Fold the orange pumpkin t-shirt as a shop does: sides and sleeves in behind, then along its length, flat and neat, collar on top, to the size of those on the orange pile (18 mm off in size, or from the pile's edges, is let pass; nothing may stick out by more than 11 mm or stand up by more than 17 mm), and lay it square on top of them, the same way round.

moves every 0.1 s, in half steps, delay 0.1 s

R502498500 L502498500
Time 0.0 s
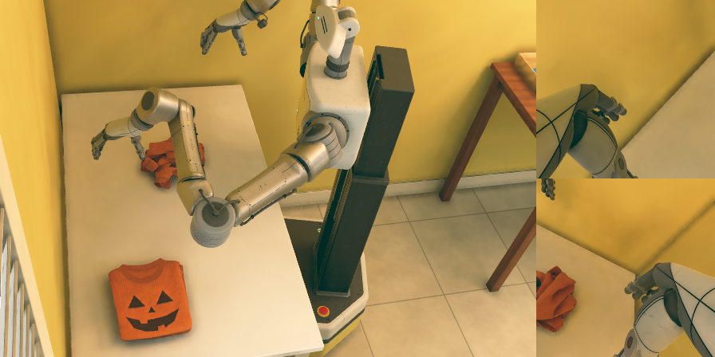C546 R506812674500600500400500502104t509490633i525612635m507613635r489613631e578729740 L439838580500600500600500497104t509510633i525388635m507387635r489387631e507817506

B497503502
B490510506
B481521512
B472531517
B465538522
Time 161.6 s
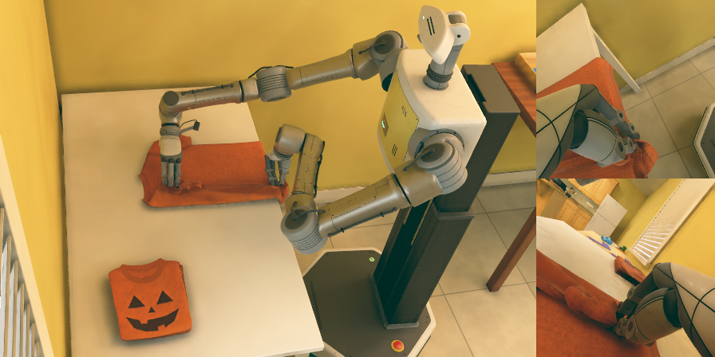C546 R475893605504588453507453412000t517543635i526556636m506556636r489551632e548832664 L560894617513594469536466413000t518452633i528443637m503449635r488450631e568838522

Rt505539480 Lt504467482
Rt505539480 Lt504467482
R506496498t505539479 Lt504467482
R508494496t505539479 L502498498t504467482
Rt505539480 Lt504467482
Rt505539480 Lt504467482
Rt505539480 Lt504467482
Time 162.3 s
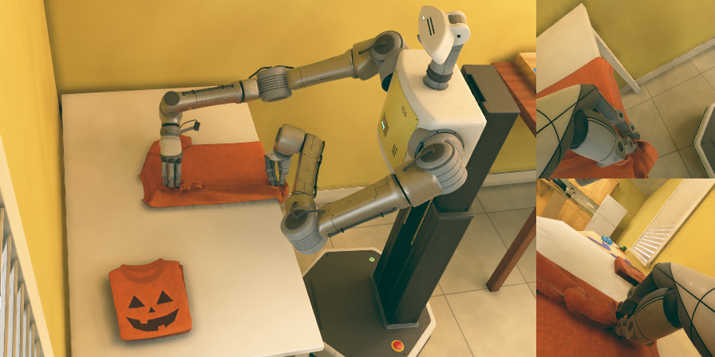C546 R475892605504588453507453412000t517543635i526556636m506556636r489551632e549832664 L560893617513594469536466413000t518452633i528443637m503449635r488450631e568838522

Rt505539479 Lt504467482
Rt505539479 Lt504467482
R506500498t505539480 Lt504467482
R506504498t505539480 Lt504467482
Rt505539480 Lt504467482
Rt505539479 Lt504467482
Rt505539479 Lt504467482
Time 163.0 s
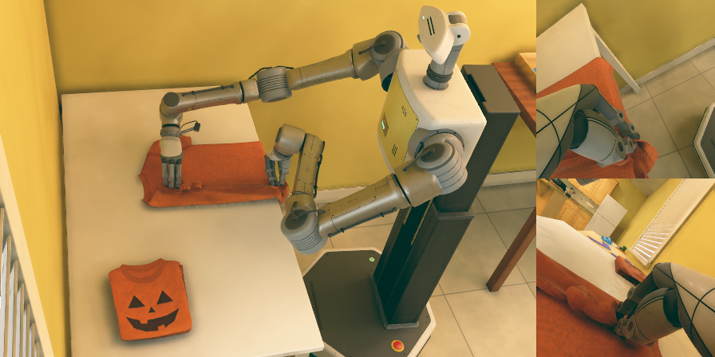C546 R475893605504588453507453412000t517543635i526556636m506556636r489551632e549832664 L560893616513594469536466413000t518452633i528443637m503449635r488450631e568838522

R504500500t505539480 Lt504467482
Rt505539480 Lt504467482
R506498498t505539480 Lt504467482
R506498498t505539479 Lt504467482
Rt505539479 Lt504467482
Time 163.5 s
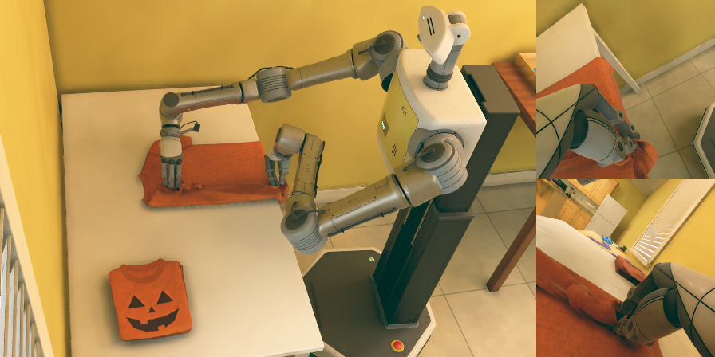C546 R475894605504588453507453412000t517543635i526556636m506556636r489551632e549832663 L560893616513594469536466413000t518452633i528443637m503449635r488450631e568838522

Rt505539480 Lt504467482
R506500498t505539480 Lt504467482
Rt505539480 Lt504467482
Rt505539479 Lt504467482
Rt505539479 Lt504467482
Rt505539480 Lt504467482
Rt505539480 Lt504467482
R504498498t505539480 Lt504467482
Rt505539479 Lt504467482
Rt505539479 Lt504467482
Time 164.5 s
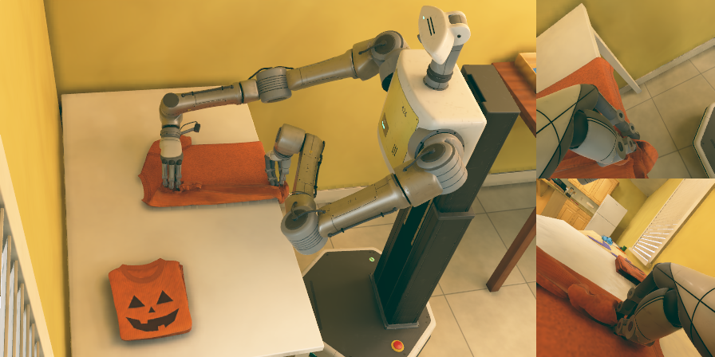C546 R475894605504588453507453412000t517543635i526556636m506556636r489551632e548832663 L560893617513594469536466413000t518452633i528443637m503449635r488450631e568838522

Rt505539480 Lt504467482
Rt505539480 Lt504467482 B506500500
Rt505539480 Lt504467482 B516501500
Rt505539479 Lt504467482 B527503500
Rt505539479 Lt504467482 B532503500
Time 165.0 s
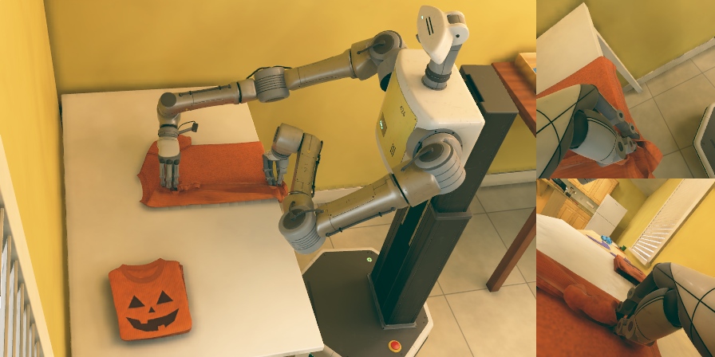C546 R472894604503588453507453412000t517543635i526556636m506556636r489551632e545832662 L557893616513594469536466413000t518452633i528443637m503449635r488450631e566838522

Rt505539480 Lt504467482 B529503500
Rt505539480 Lt504467482 B519502500
Rt505539480 Lt504467482
Rt505538479 Lt504467482
Rt505538479 Lt504467482
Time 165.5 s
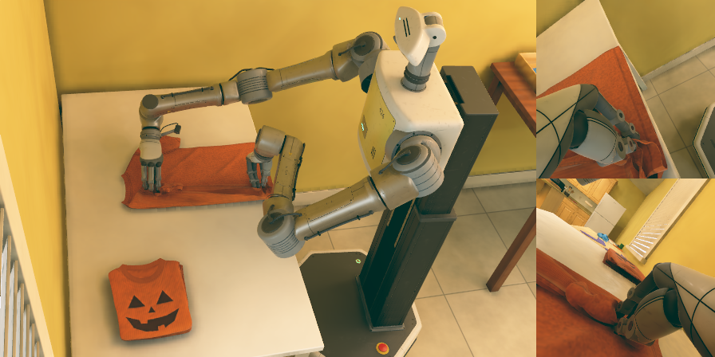C546 R460894601504588453507453412000t517543635i526556636m506557636r489551632e534832660 L546894613514594469536466413000t518452633i528443637m503449635r488450631e554838519

Rt505539479 Lt504467482
Rt505539479 Lt504467482
Rt505539479 Lt504467482
Rt505538479 Lt504467482
Rt505538479 Lt504467482
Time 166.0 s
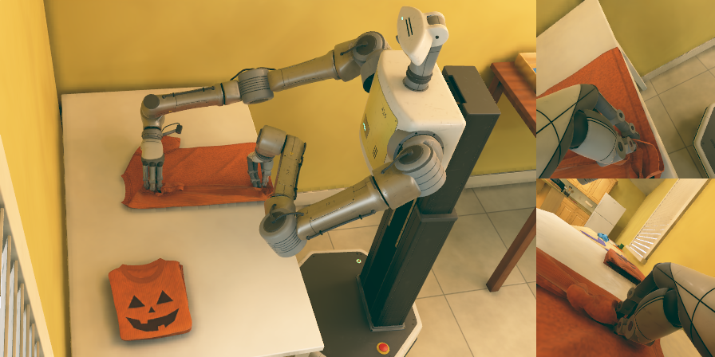C546 R461894601504588453507453412000t517543635i526556636m506557636r489551632e534832659 L546894613514594469536466413000t518452633i528443637m503449635r488450631e554838519

Rt505538479 Lt504467482
Rt505538479 Lt504467482
R504496498t505538480 L502498498t504467482
R506490498502500500500t505538480 L504494496502502500500t504467482
R506482496504500500500t505539480 L506488496504502502500t504467482
R508472492506502502500t505539480 L508482494506504504500t504467482
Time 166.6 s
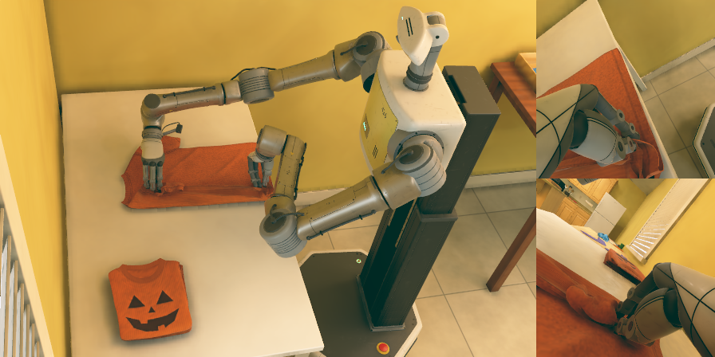C546 R461894601504589454507454412000t517543635i526556636m506556636r489551632e535832660 L546893613513594470535467413000t518452633i528443637m503449635r488450631e554838518

R508464488508502502500t505539479 L510478490506506504500t504467482
R508464488508502502500t505539479 L510478488508506504500t504467482
R507466484508502500500t505539479 L512480488508506502500t504467482
R507468482508504500500t505539479 L511482486508506502500t504467482
R507470480508502502500t505539479 L511482486508504504500t504467482
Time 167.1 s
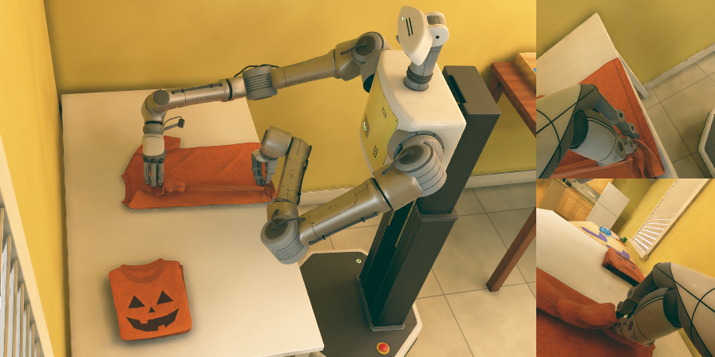C546 R462886598503592460505460408000t517543635i526556636m506557636r489551632e537834667 L548888611509597475532474409000t518452633i528443637m503449635r488450631e555837513

R507476482510502502500t505539479 L511484486508504504500t504467482
R507476480510502502500t505539479 L511486486508506504500t504467482
R507480474510504500500t505539479 L511488484508506502500t504467482
R509480468508504500500t505539479 L513488479510506502500t504467482
R511482462508504500500t505539479 L515488477510506502500t504467482
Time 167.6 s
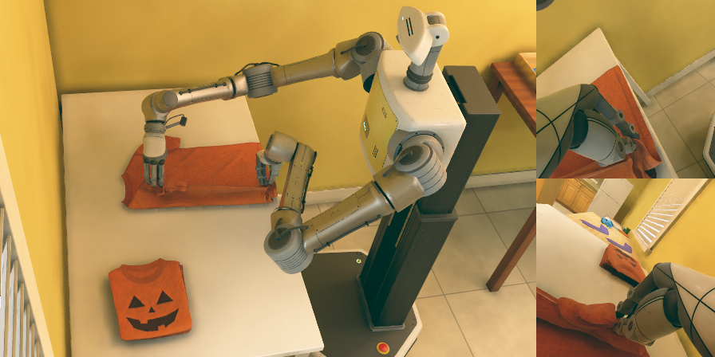C546 R463880593501595469503469405000t517543635i526556636m506557636r489551632e538834669 L550884607505598483528482406000t518452633i528443637m503449635r488450631e557837505

R512482459510504502500t505539479 L515490475510504504500t504467482
R512484459510504502500t505539479 L513490477510504504500t504467482
R511486462510504502500t505539479e489488484 L513492479508506502500t504467482
R509488468510504500500t505539479 L511492482508506502500t504467482
R507490476508504500500t505539479 L509494486508504502500t504467482
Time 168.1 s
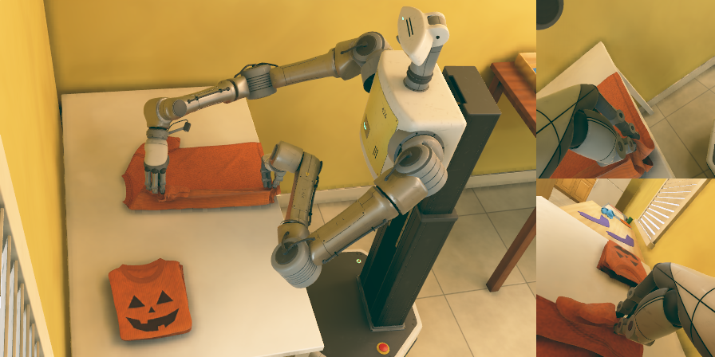C546 R465877583500597477500477403000t517543635i526556636m506557636r489551632e536833666 L553882602502600491524491403000t518452633i528443637m503449635r488450631e562838496

R505494486t505539479 L508496494506506502500t504467482
R504498498t505539479 L506500500500508500500t504467482
R501506514492496500500t505539479 L504504510494508498500t504467482
R497512528486494501500t505539479 L503506518490508498500t504467482
R495516534484494501500t505539479 L499508524488510498500t504467482
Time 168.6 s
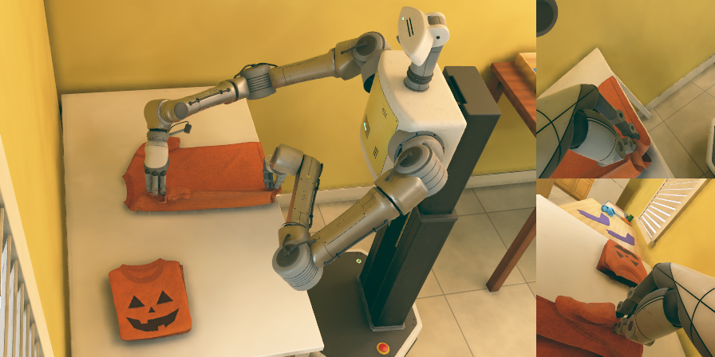C546 R466877583500597477500477403000t517543635i526556636m506557636r489551632e536832666 L554882602501600492518492402000t518452633i528443637m503449635r488450631e563837493

R495518536484494501500t505539479 L499510526488510496500t504467482
R495520530486494501500t505539479 L499512522488510498500t504467482
R497520524488496500500t505539479 L501512516488508498500t504467482
R499520518490496498500t505539479 L500512512490508500500t504467482
R499524518492496498500t505538479 L500514512490508500500t504467482
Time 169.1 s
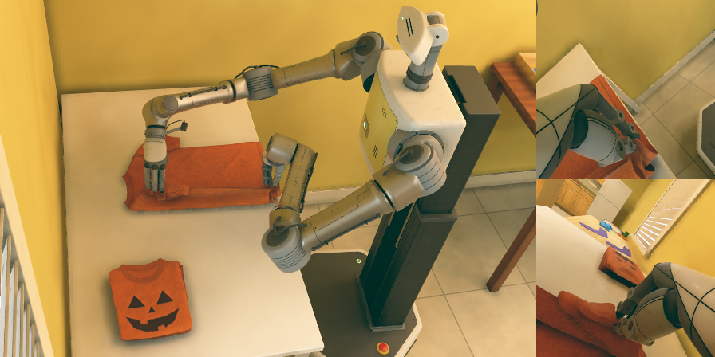C546 R464882590501593464504464407000t517543635i526556636m506557636r489551632e538835667 L554885607502598481510480402000t518452633i528443637m503449635r488450631e555834504

R499526514492498500500t505538479 L498518512490508500500t504467482
R499526514492498500500t505538479 L500518512492506498500t504467482
R500526512492498500500t505538479 L500518508492506500500t504467482
R500522508494498500500t505538480 L500518506492506500500t504467482
R502520504496498500500t505538480 L502514504494506500500t504467482
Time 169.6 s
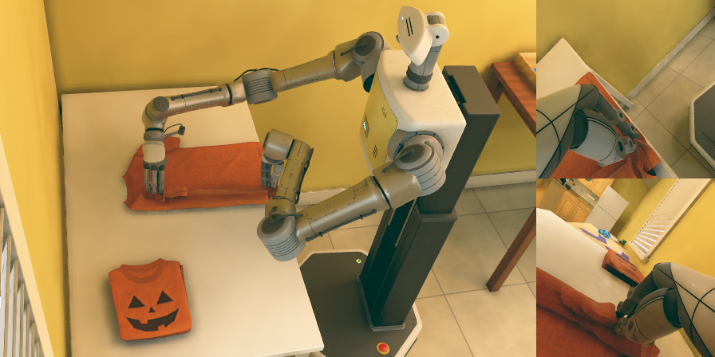C546 R463890594503590457506457410000t517543635i526556636m506556636r489551632e538836664 L553891610500596472503472404000t518452633i528443637m503449635r488450631e552832511

R502512504496498500500t505538480 L502510502496504500500t504467482
R504506502t505538480 L502504502498502500500t504467482
Rt505538480 Lt504467482
Rt505538480 Lt504467482
R504498498t505538480 Lt504467482
Rt505538480 Lt504467482
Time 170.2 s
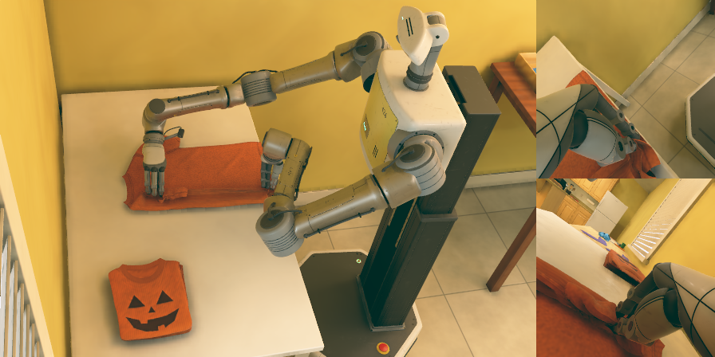C546 R463893595503589455507455411000t517543635i526556636m506556636r489551632e537835661 L553892611500595469501469405000t518452633i528443637m503449635r488450631e551832515

Rt505538480 Lt504467482
Rt505538480 Lt504467482
R504496500502500500500t504532484i495482491m500491494r500503500 L502500498502500500500t503474486i493520491m502507495r500496501
R502496502504500500500t501511494i498499498m501503498r500508500 L502498500506498500500t500494496i496504497m503495499r500485503
R502496502506500500500t498490499i500514500m500513499r500519500 L502496502508498500500t497515501i498489499m503482501r500483501
R502496502508500500500t497484500i500513499m500514500r500515500 L502496502510498502500t497520502i499486499m502480501r500483499
R502496502508500502500t497481501i500514499m500514501r500508499 L502498502510498502500t496524502i499487498m502480501
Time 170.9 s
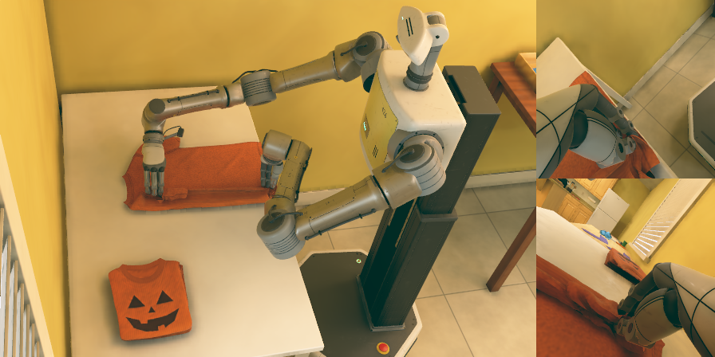C546 R463893595504590457507457410002t518544633i525561636m507561635r489560632e536835661 L553892611501596473502473404000t518452632i526438637m505443634r488437633e552833513

R502494502506500502500t498490501i500507500m500506501r500506500 L500498502510498502500t498511501i499493499m501492500r500494499
R502494502506500500500t500498500i500502500r500505500 L500498502510498500500t500503500m500498500
R502496504508502500500i500499500m500499500 L502498500510498500500t500498500i500501500m500502500
R502496504508500502500 L502498502510498500500
R502496502506500502500 L502496502508498502500m500501500
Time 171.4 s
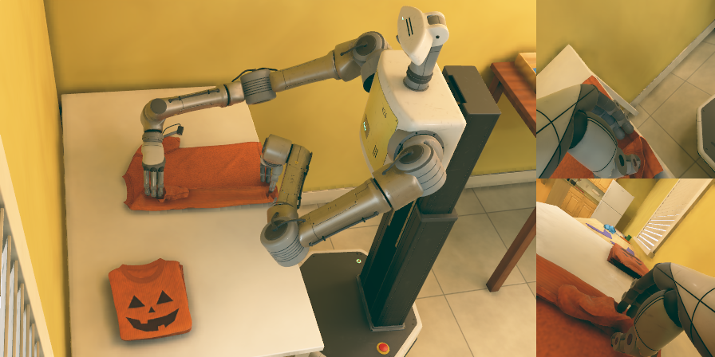C546 R462892596504593463507463407029t515528634i525574635m506573636r489573631e536834662 L553892612501598481504481402030t515472634i524427635m507426635r488427631e555836509

R504496500504500500500 L502498500506500502500
R504498500
hold
hold
hold
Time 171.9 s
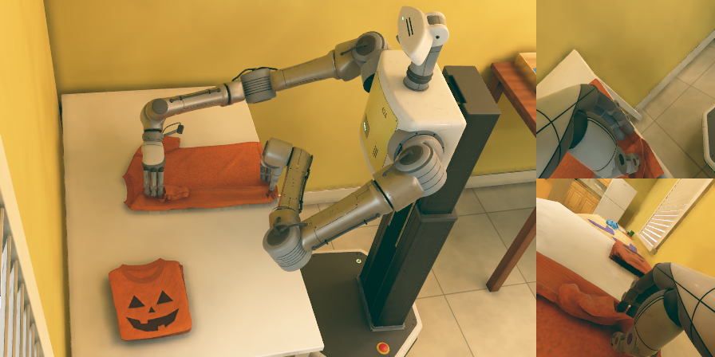C546 R462892597503594466507466406029t515528634i525573635m506573636r489573631e536834663 L553892613500599486504486401028t515471634i525427635m507427635r488427631e557837507

hold
R502482506504502502500t499497500i500503500m500503500r500503500 L498486508504496500500t499503500i500497500m500497500r500497500
R501466516510504502500t499495500i500505500m500505500r500506500 L497474518506494500500t499505500i500495500m500495500r500494500
R497454528514504501500r500505500 L495464530510490500500t499505500m500495500
R495450538516506501500e494474542 L493458538512488502500
R494456546514506501500 L492462544508490502500
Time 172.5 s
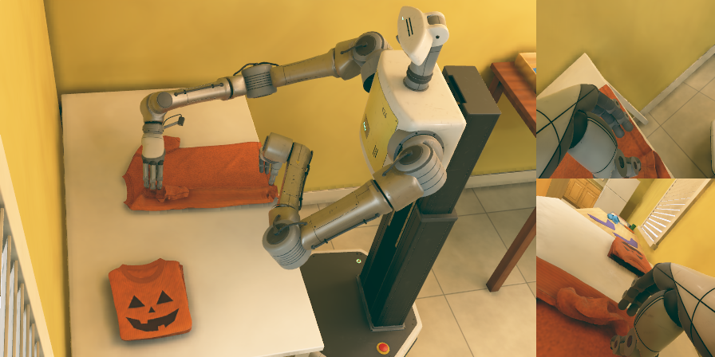C546 R461886601501596473505473404038t514524634i525578635m506578636r489579631e537833668 L551887617501600491510491401037t514476634i525423635m507422635r488422631e556838509

R492466552510508502500 L488466549504492502500
R492472556508508500500 L486470553504494500500
R492474558508508500500 L486472553504494500500
R492474558508506500500 L486474553504494502500
R490478562508506500500 L486476553504494502500
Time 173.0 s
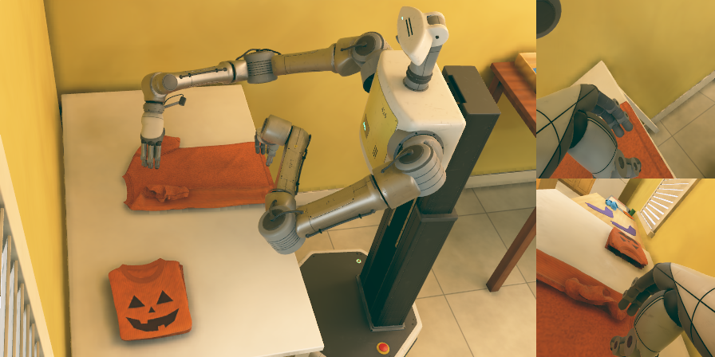C546 R459878616499598482498482402038t514524634i525578635m506578636r489579631e537828680 L547879631501600495516495401038t514477634i525422635m507422635r488421631e554837520

R489480566508508500500 L484478555504494502500
R489482570510508500500 L480480557504494502500
R491484574510508500500 L480484559504494502500
R489486576508506500500 L480486561504494502500
R491490574508506500500 L480488557504494502500
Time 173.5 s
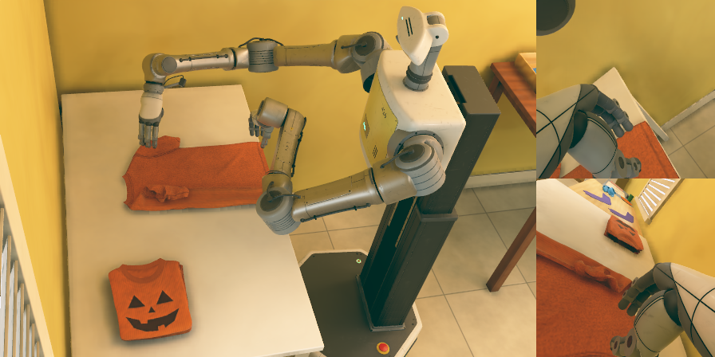C546 R455874636499599490492490401038t514524634i525578635m506578636r489579631e539823688 L542874647501600498522498402038t514477634i525422635m507422635r488421631e552835534

R491492568508506500500 L482492551504494502500e496482548
R492494554506506500500 L486496541e489472536
R495494538504504500500 L489496528502498502500e483466525
R501498520 L497496514e488478512
R502496504502500500500
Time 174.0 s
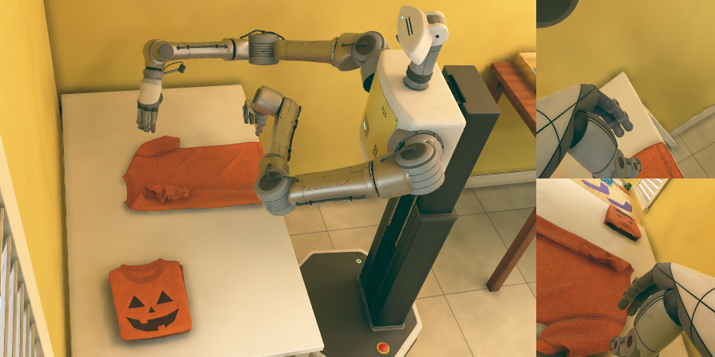C546 R453873651499600494487494401038t514524634i525578635m506578636r489579631e539819692 L538873659500600500525500403038t514477634i525422635m507422635r488421631e549829546

hold
hold
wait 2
R502498498
R500498498
L502498498
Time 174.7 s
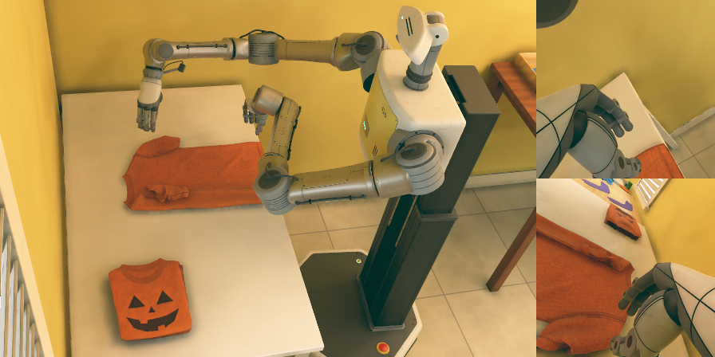C546 R452873651499600495487495401038t514524634i525578635m506578636r489579631e539819692 L538873659500600500525500403038t514477634i525422635m507422635r488421631e549828546

hold
R504498498
hold
R508496488t500501500i500499500m500499500r500498500 L506498490500496500500t501496500i500502500m500503500r500504500
R513494471500498500500t500506499i500497499m500497499 L511496472500488500500t501494500i500503500m500505500r500505500
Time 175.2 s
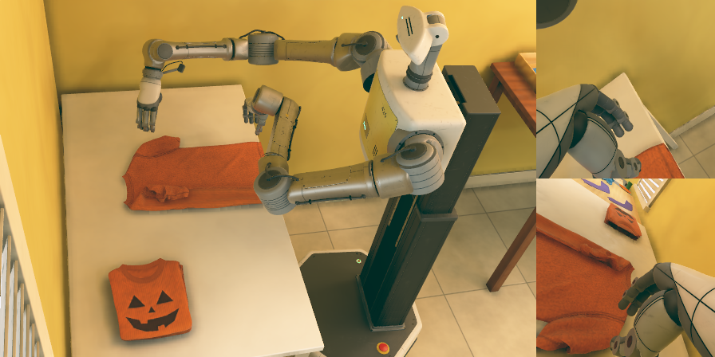C546 R452873651499600495487495401038t514524634i525578635m506578636r489579631e539819692 L538873659500600500525500403038t514476634i525422635m507422635r488421631e549828546

R520494449500496500500t500501500i500499500m500498500r500499500 L518494451500478500500t501495500i500503500m500505500r500505500
R527492429500496500500t500503500i500498500m500498500r500499500e500510492 L525494431500470500500i500503500r500503500
R531494419500494500500t500509498i500495499m500497499 L527494421500466500500t500498500i500500501m500501500
R531494417500494500500t499500500i500499500m500500499 L527496419500464500500t501491498i500504499m500502499
R531496421500494500500t499497501m500501500 L525498423498462500500t500500501i500501500m500501500
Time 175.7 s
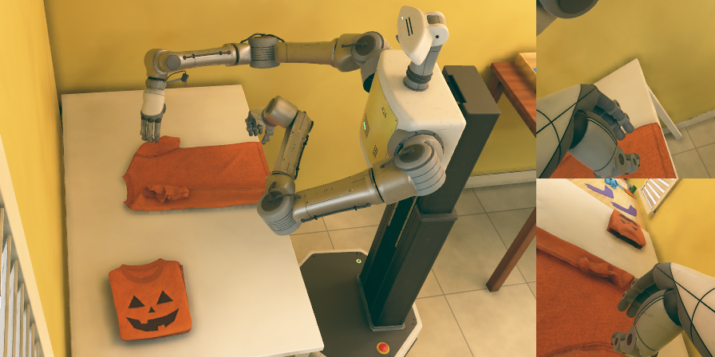C546 R458872635499600495491495401027t515531633i525573635m506574635r489576631e539821691 L543872643500600501548501412028t515470634i525426635m507427635r488427631e552836535

R527496425500496500500i500503501 L523498425498462500500t500502500i500502500
R527496429498496500500 L523498429498462500500
R525496431498494500500 L521500431498462500500e525528465
R525500433500494500500 L519502433498464500500t500501500
R522502437500494500500 L515504435498464500500
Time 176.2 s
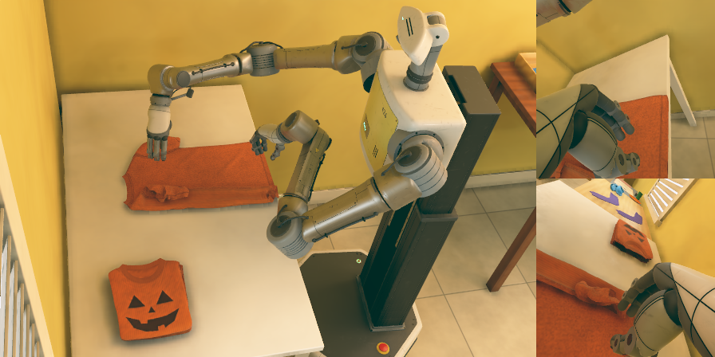C546 R464872616500600495496495400034t514526634i525576635m506576635r489576631e539825686 L548872625500600501575501433026t515471634i525428635m507428635r488427631e560846523

R522504439500494500500 L515508435498462500500
R522506441500494500500 L516510439498462500500
R520510445500496500500 L516514441498462500500
R520514447500496500500 L516518443498462500500e533524481
R518514451498494500500 L514520447498464500500
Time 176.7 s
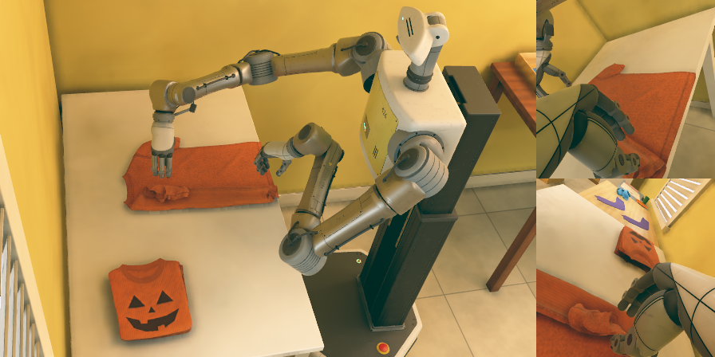C546 R469874601500600495500495400034t514526634i525576635m506576635r489576631e537828679 L551874609500600501593501462027t515471634i525428635m507428635r488427631e570854516

R514514457 L512518453498468500500
R513512465500496502500 L511516464498474500500
R511510476 L507514474498480500500
R507504484500498500500 L505508484498486500500
L504504492
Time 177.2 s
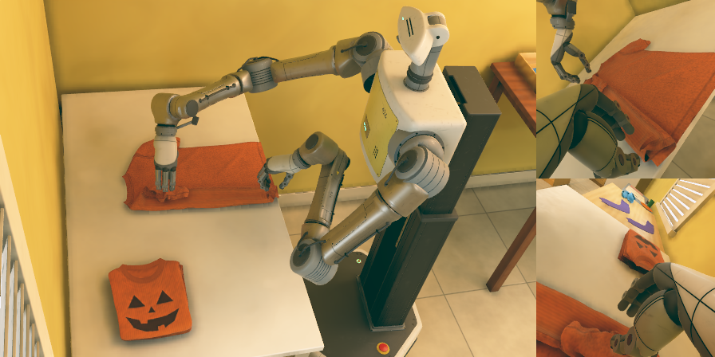C546 R472878592500600495504495400034t514526634i525576635m506576635r489576631e537831673 L554879599500600500599500486027t515471634i525428635m507428635r488427631e578860513

L502500498
hold
R502498500
hold
L502500500500502500500
R502504498502498500500 L500504502500508500500
R500510496502496502500 L498510504500514502500
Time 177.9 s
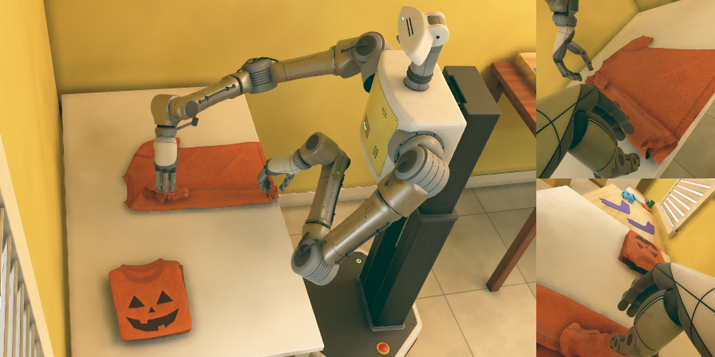C546 R472878591500600495504495400034t514526634i525576635m506576635r489576631e537831672 L554879599500600500599500487027t515471634i525428635m507428635r488427631e579860513

R500520494504494502500 L496520506502524502500
R500528494506494500500 L496528506502532504500e486478457
R500534494506494500500 L498534504502534504500e486474451
R500536496504494502500 L498534502502532504500
R502536498502496502500 L500534500502520502500
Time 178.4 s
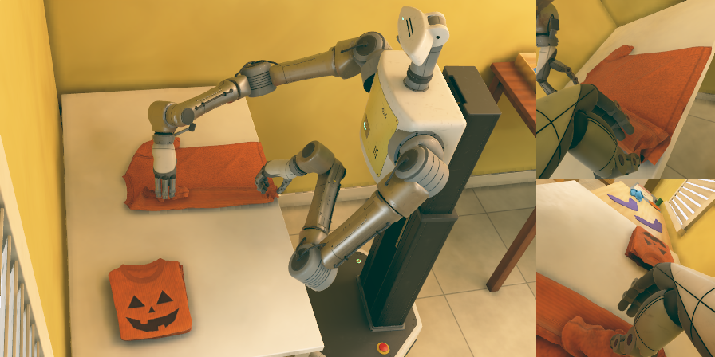C546 R472884590500600499509499400034t514526634i525576635m506576635r489576631e536831668 L552885600497600500594502465027t515471634i525428635m507428635r488427631e576856505

R504534498 L502532500
R504528500 L502528500
R502520502 L502520500
R502510500 L502510500
hold
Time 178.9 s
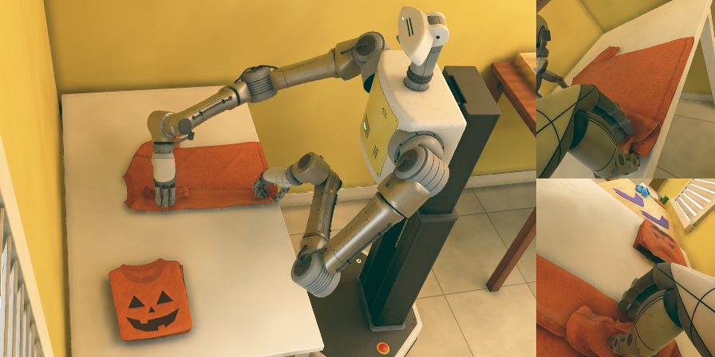C546 R471893590500600500511500401034t514526634i525576635m506576635r489576631e537834665 L552893600497600501590503457027t515471634i525428635m507428635r488427631e578856501

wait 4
L502498500
hold
hold
Rt501505500i500496500m500497500r500497500 Lt500497500i500503500m500503500r500504500
Rt501506500i500495500m500495500r500495500 Lt501496500i500505500m500505500r500505500
Rt501506500i500495500r500495500 Lm500505500r500505500
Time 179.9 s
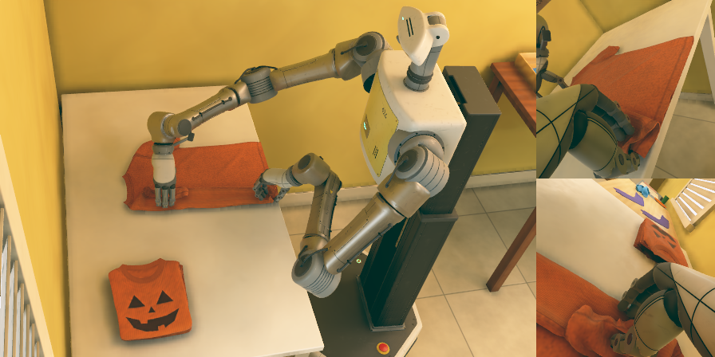C546 R471893590500600500511500401030t515528634i525574635m506574635r489575631e537834665 L552893601497600501590504457024t515470634i525430635m507430635r488429631e578856501

Rt501505500i500495500m500495500r500495500 Lt501496500i500505500m500505500r500505500
Rt501504500i500495500m500495500r500495500 Li500505500m500505500r500505500
Rt501504500i500495500m500495500r500495500 Lt500497500i500505500m500505500r500505500
Rt501504500i500495500m500495500r500495500 Lt500497500i500505500m500505500r500505500
Rt501504500i500495500m500495500r500495500 Lt501497500i500505500m500505500r500505500
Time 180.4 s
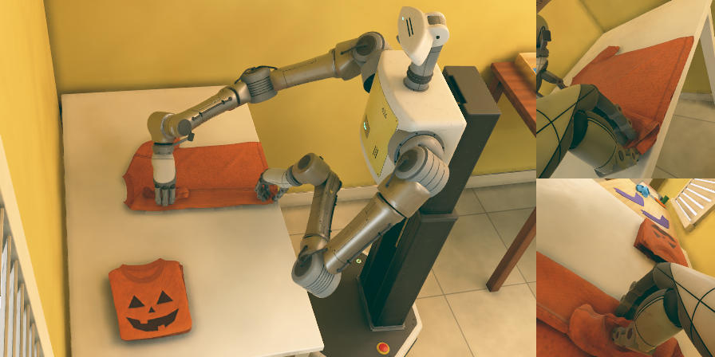C546 R471893590500600500511500401015t516535634i525566636m506566635r489567631e537834665 L552893601497600501590504457011t516465634i525437635m507437635r488437631e578856501

Rt501504500i500494500m500495500r500495500 Lt501497501i500505500m500505500r500505500
Rt501505500i500494500m500495500r500495500 Lt501496501i500506500m500506500r500505500
Ri500494500m500495500r500495500 Lt501496500i500506500m500506500r500505500
Rt501505500i500494500m500495500r500495500 Lt501494500i500506499m500506500r500506500
Rt501505500i500494499m500495500r500495500 Lt501493499i500506498
